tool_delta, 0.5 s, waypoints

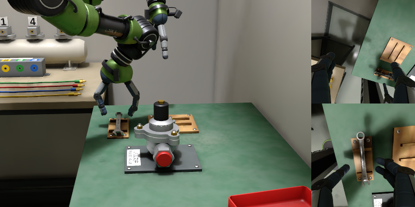R -110 400 1137, 0 100 4, 100 0 6, 61, tips 0 -41 146, 12 38 147, -12 36 147. L 6 265 1348, 0 100 0, 32 0 -95, 126, tips 0 75 145, 12 -73 147, -12 -74 147. Base. Camera 457, 0 32 95, 100 0 0

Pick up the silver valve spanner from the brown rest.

R502500502499499500468t500518500i500485500m500485500 L500500500t500500500i500500500m500500500
